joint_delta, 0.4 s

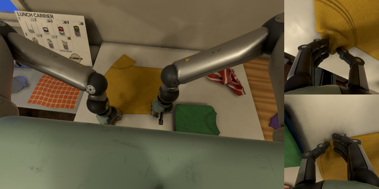R joints 89 17 -121 123 -62 -17 102, 328 -67 839, -1 2 -100, 2 100 2, 9, tips 0 -15 145, 23 10 147, 0 12 147, -23 13 146. L joints 84 38 -124 138 -67 -31 -54, 262 180 839, -1 0 -100, 51 -86 -1, 21, tips 0 21 145, 23 -17 146, 0 -17 146, -23 -14 146. Torso joints 785. Base. Head 6 64. Camera 115 6 1490, 43 4 -90, 10 -100 0

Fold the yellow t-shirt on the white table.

R497499500496502500498491t500505500i500492500m500493500r500493500 L497499498498499500500494t500500500i500507501m500507501r500508501 B500500500
